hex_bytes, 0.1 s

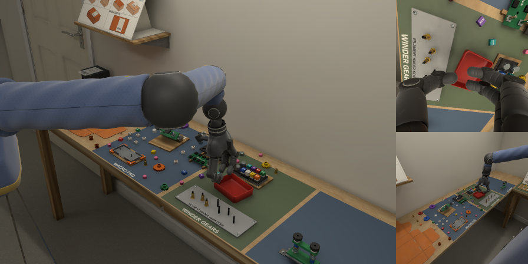R 95 822 1170, 14 99 2, 52 -9 85, 17, tips 0 -20 158, 15 19 160, -15 19 160. Base. Camera 1699, 1 49 87, 100 -1 0

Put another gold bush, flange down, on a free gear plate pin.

743910810809821763E32800800800800800800800800800800800800
